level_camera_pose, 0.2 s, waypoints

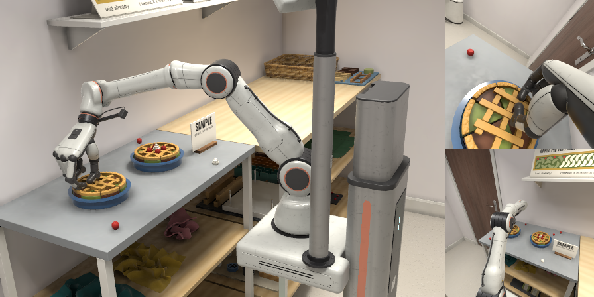R -440 657 1443, 8 100 -5, -51 -1 -86, 0, tips 25 52 154, 26 80 157, 9 64 89, -15 60 80, -31 59 73. Base. Camera 1564, -1 35 94, 100 4 0
R390664611508600495449499414000t500500500i500500500m500500500r500500500l500500500 B500500500

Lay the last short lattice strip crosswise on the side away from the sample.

R390664611509599495449500414000t501507497i501493497l501499500
